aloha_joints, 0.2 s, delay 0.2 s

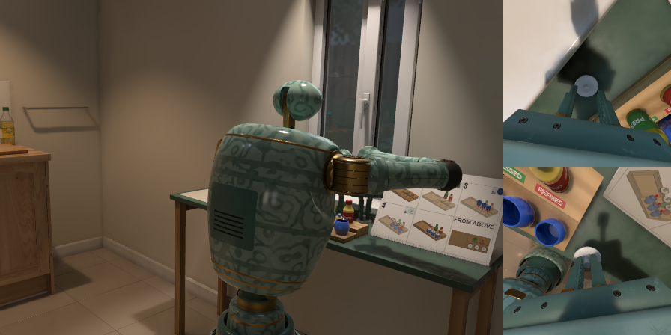R joints 102 36 -88 120 126 -112 77, 432 -117 886, -1 0 -100, 70 -72 0, 13. L joints 89 12 -70 58 108 -118 22, 640 103 834, 1 0 -100, -87 -49 -1, 36. Torso joints 217. Base. Camera -964 -848 1314, 72 67 -17, 68 -73 3
[1.549, 0.203, -1.223, 1.017, 1.880, -2.057, 0.382, 0.33, 1.780, 0.623, -1.533, 2.095, 2.206, -1.960, 1.339, 0.12, 0.217, 0.000, 0.000, 0.000]

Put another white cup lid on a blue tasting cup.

[1.547, 0.202, -1.223, 1.014, 1.877, -2.054, 0.379, 0.33, 1.789, 0.375, -1.539, 1.961, 2.201, -1.947, 1.446, 0.07, 0.218, 0.000, 0.000, 0.000]
